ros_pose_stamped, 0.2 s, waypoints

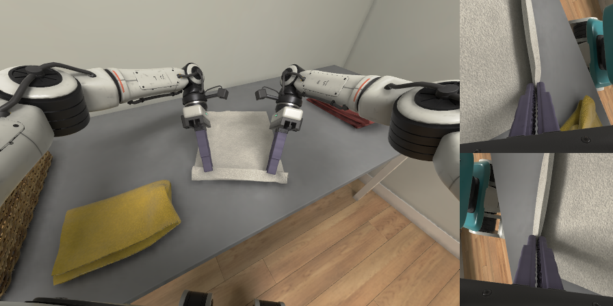R 457 -81 812, -67 17 -73, 74 5 -67, 4. L 448 101 811, -64 -25 -73, -74 -5 67, 4. Base. Head 6 46. Camera 150 8 1184, 69 7 -72, 10 -100 0
right_pose: {position: {x: 0.4569, y: -0.0812, z: 0.8123}, orientation: {x: -0.661, y: -0.652, z: 0.192, w: 0.317}}
right_gripper: {position: 0.0038}
left_pose: {position: {x: 0.4484, y: 0.1007, z: 0.8111}, orientation: {x: 0.704, y: -0.607, z: -0.171, w: 0.327}}
left_gripper: {position: 0.0044}
base: {forward: 0.0000, left: 0.0000, turn_left: 0.000}
head: {pan: 0.099, tilt: 0.799}

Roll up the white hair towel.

right_pose: {position: {x: 0.4726, y: -0.0802, z: 0.8215}, orientation: {x: -0.665, y: -0.664, z: 0.171, w: 0.296}}
right_gripper: {position: 0.0168}
left_pose: {position: {x: 0.4639, y: 0.1012, z: 0.8211}, orientation: {x: 0.711, y: -0.617, z: -0.149, w: 0.304}}
left_gripper: {position: 0.0214}
head: {pan: 0.091, tilt: 0.797}
